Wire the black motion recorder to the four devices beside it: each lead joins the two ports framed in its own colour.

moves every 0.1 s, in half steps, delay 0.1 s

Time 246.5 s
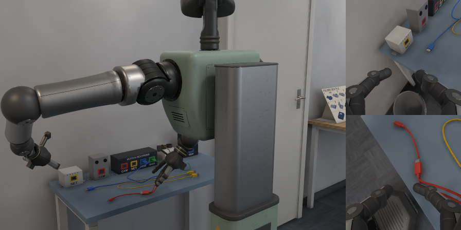C511 R480636609440577477487519597030t500475645i523603629m500523647r477602629e594569653 L372609588507558581590531470036t500528645i523398630m500474647r477397629e403529472

R511506513490500493500
R509504509494498496500
R506504504
R504502500498500498500
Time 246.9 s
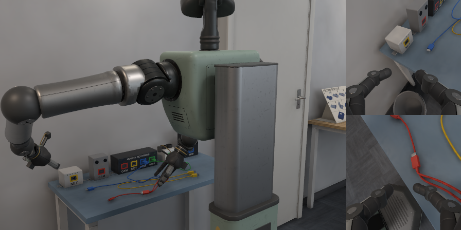C511 R482638612444578472488525596030t500475645i523603629m500523647r477602629e594568654 L372609588507558581590531470036t500528645i523398630m500474647r477397629e403529472

hold
R502498500
hold
hold
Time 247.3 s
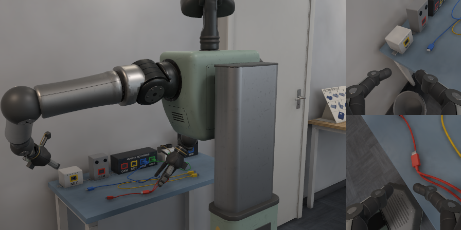C511 R482638612445578472488526596030t500475645i523603629m500523647r477602629e594568654 L372609588507558581590531470036t500528645i523398630m500474647r477397629e403529472

hold
R504498496
R507498492
R511498487
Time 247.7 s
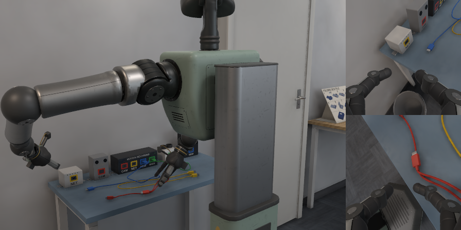C511 R482638611445578472488526596030t500475645i523603629m500523647r477602629e594568654 L372609588507558581590531470036t500528645i523398630m500474647r477397629e403529472

R515494481500502502500
R515490481
R513486483
R511482485
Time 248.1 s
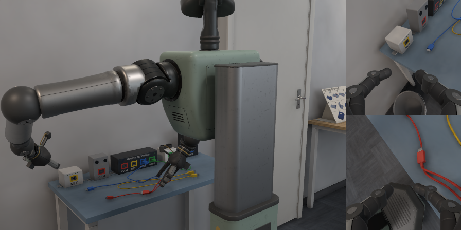C511 R485636607444578472489526596030t500475645i523603629m500523647r477602629e596568653 L372609588507558581590531470036t500528645i523398630m500474647r477397629e403529472

R511480487
R509482491
R506488494
R504494496
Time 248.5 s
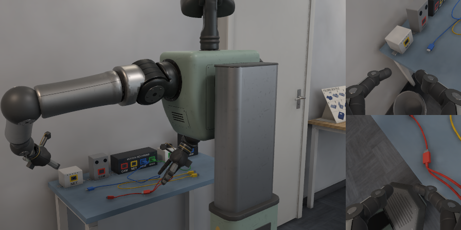C511 R486633605444578472489526596030t500475645i523603629m500523647r477602629e597568653 L372609588507558581590531470036t500528645i523398630m500474647r477397629e403529472

hold
R502498500
Re496494506
hold
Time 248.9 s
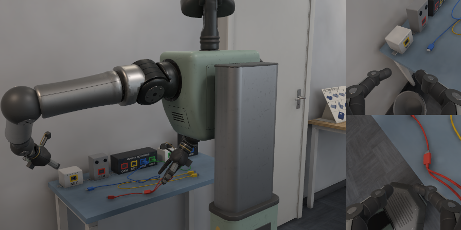C511 R486633605444578472489526596030t500475645i523603629m500523647r477602629e597567654 L372609588507558581590531470036t500528645i523398630m500474647r477397629e403529472

hold
R500500502500502500500
R498500504500506500500
R491500507496510500500
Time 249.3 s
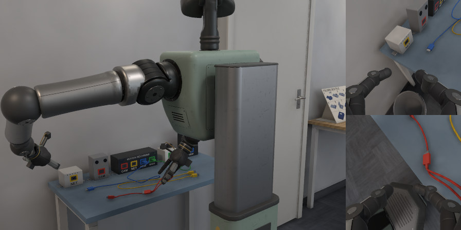C511 R486633606443578473491526596030t500475645i523603629m500523647r477602629e597567654 L372609588507558581590531470036t500528645i523398630m500474647r477397629e403529472

R483500511494516500500e500532476
R477500516494522500500e507570440
R477502518492526497500e509592412
R476502522492528497500e499590404
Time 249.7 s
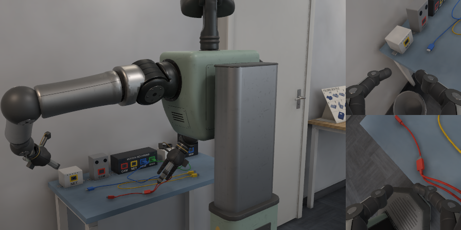C511 R481633609441577478505531595030t500475645i523603629m500523647r477602629e598579643 L372609588507558581590531470036t500528645i523398630m500474647r477397629e403529472

R476504526492528499500e489584401
R476504526492528499500e479574402
R476502526492528497500e471562408
R478500524492530497500e465552411
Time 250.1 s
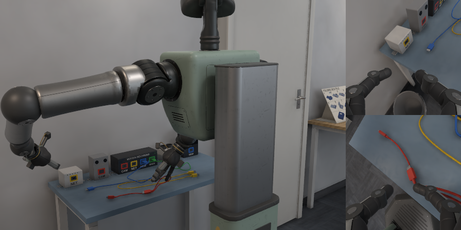C511 R475634615438577485525538589030t500475645i523603629m500523647r477602629e594595622 L372609588507558581590531470036t500528645i523398630m500474647r477397629e403529472

R480500523492530497500e464542419
R480500523492528499500e462534425
R482500523492528499500e463526433
R484500523492528497500e464520441
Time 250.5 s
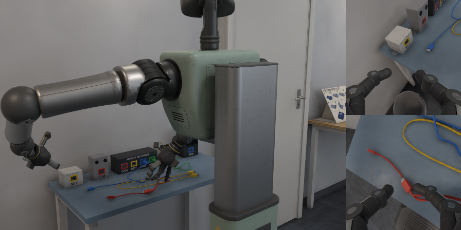C511 R471635620437577493544543579030t500475645i523603629m500523647r477602629e586603606 L372609588507558581590531470036t500528645i523398630m500474647r477397629e403529472

R486500521492528497500e466516449
R489500517494524500500e468512449
R491500515494520500500e470510452
R495498512496514500500e475506462
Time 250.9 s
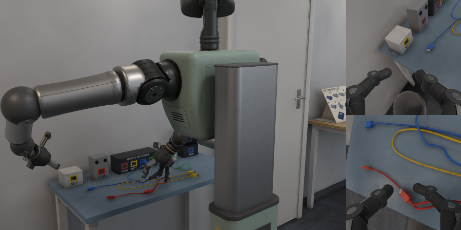C511 R468636624437578500557547567030t500475645i523603629m500523647r477602629e580606594 L372609588507558581590531470036t500528645i523398630m500474647r477397629e403529472

R498498506498508500500e482504475
R498498500500504500500e486502477
R494498494e486502475
R489498485e482502469
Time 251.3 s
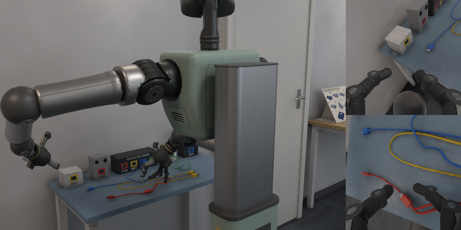C511 R467636624437578502560547565030t500475645i523603629m500523647r477602629e576606589 L372609588507558581590531470036t500528645i523398630m500474647r477397629e403529472

R486496479e477502460
R484492475e477500456
R486486475e482500469
R492480477
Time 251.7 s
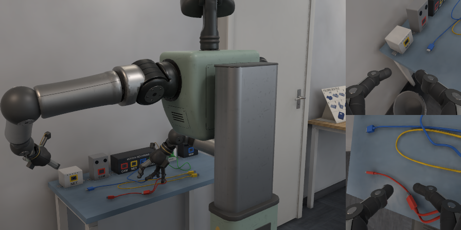C511 R463634619437578502560547565030t500475645i523603629m500523647r477602629e572607580 L372609588507558581590531470036t500528645i523398630m500474647r477397629e403529472

R496476478
R498472480
R497470482
R497472484
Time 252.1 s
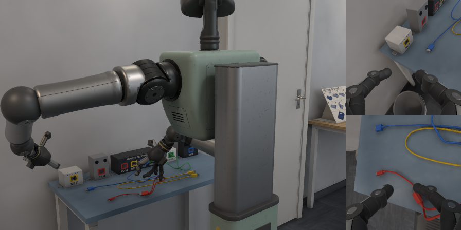C511 R462629615437578502560547565030t500475645i523603629m500523647r477602629e569606576 L372609588507558581590531470036t500528645i523398630m500474647r477397629e403529472

R497472486
R499478490
R500486494
hold
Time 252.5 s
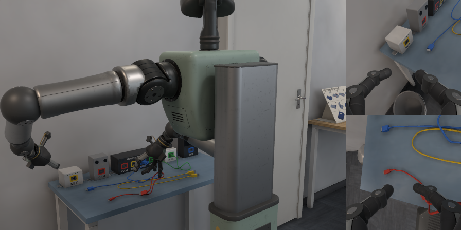C511 R461625613437578502560547565030t500475645i523603629m500523647r477602629e563605572 L372609588507558581590531470036t500528645i523398630m500474647r477397629e403529472

hold
hold
R506498498502498500500
R508498499504494502500
R514500497506488504500
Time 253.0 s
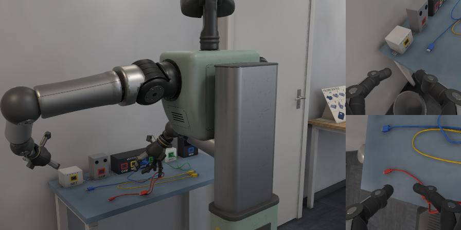C511 R461624613437578502559546566030t500475645i523603629m500523647r477602629e564605572 L372609588507558581590531470036t500528645i523398630m500474647r477397629e403529472

R520502496510484507500
R524504496511480509500
R530504496515476509500
R532504496515474511500
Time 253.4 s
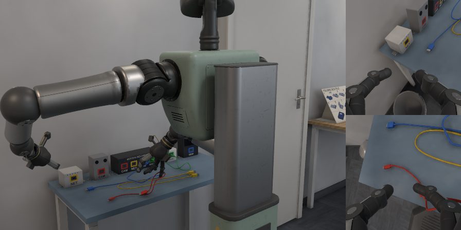C511 R465625612433574499547544576030t500475645i523603629m500523647r477602629e571606574 L372609588507558581590531470036t500528645i523398630m500474647r477397629e403529472

R533508494515474511500
R532508496515474511500
R532508496515474511500 L506498500
R534510499515474511500 L520500503500504500500
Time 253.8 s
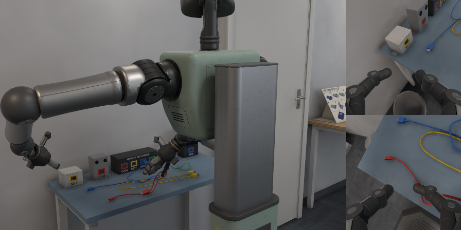C511 R472627611428569494528537589030t500475645i523603629m500523647r477602629e582606576 L372609588507558581590531470036t500528645i523398630m500474647r477397629e403529472

R534510499515472511500 L537504509500510498500
R534510499515474509500e544494523 L563510515500516498500
R534510499515474509500e544492523 L585514522498522498500
R534510499515474511500 L596516525498526498500
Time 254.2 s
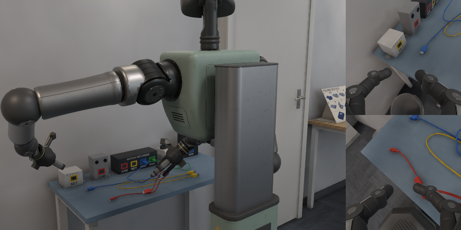C511 R479629611425565487507527596030t500475645i523603629m500523647r477602629e592604580 L382611590515558580588529462036t500528645i523398630m500474647r477397629e402531473

R534510499515474511500 L598516525500528496500e490520525
R534512501515474511500e544488531 L601520524498528496500
R532512502515474509500e549484546 L596516525498528496500
R532512502515474509500e541484541 L601518524498528496500
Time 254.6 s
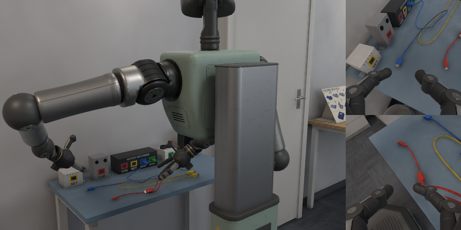C511 R485631610423561480486515598030t500475645i523603629m500523647r477602629e602602586 L403615596532559574579527445036t500528645i523398630m500474647r477397629e400536479

R532510504513474511500e528488528 L600518526500528496500
R528510504511478509500e518492521 L601518524498528496500
R522508504512482507500 L599518523498528496500
R516506501508486505500 L600518526498528498500
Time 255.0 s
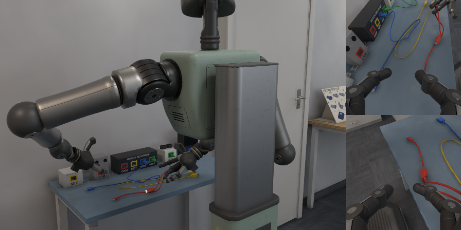C511 R491634611424558472468504595030t500475645i523603629m500523647r477602629e607599591 L425620601549558565566524429036t500528645i523398630m500474647r477397629e399544488

R510504501504492504500 L598518525498526498500
L600518526500526496500
R504500500 L593516523500526496500
L573512518498520498500
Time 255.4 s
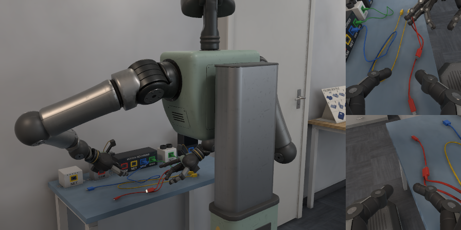C511 R493635611424557470463500593030t500475645i523603629m500523647r477602629e608599592 L446624607563556554552522417036t500528645i523398630m500474647r477397629e399553500

L547508514498512500500
L522502506500506500500
hold
L502498498
